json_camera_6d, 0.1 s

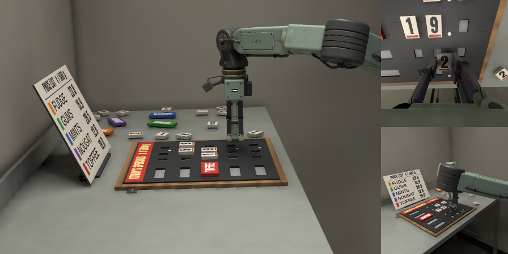R 121 12 1725, 4 97 23, 6 -24 97, 31. Base. Camera 485, -4 -97 -23
{"arm": {"position": [0.121, 0.012, 1.725], "rotation": [-0.998, 0.021, 0.066, 0.059, -0.236, 0.970], "gripper": 0.031}, "base": [0.000, 0.000, 0.000]}

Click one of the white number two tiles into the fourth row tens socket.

{"arm": {"position": [0.113, 0.033, 1.678], "rotation": [-0.999, 0.028, 0.041, 0.033, -0.236, 0.971], "gripper": 0.023}, "base": [0.000, 0.000, 0.000]}
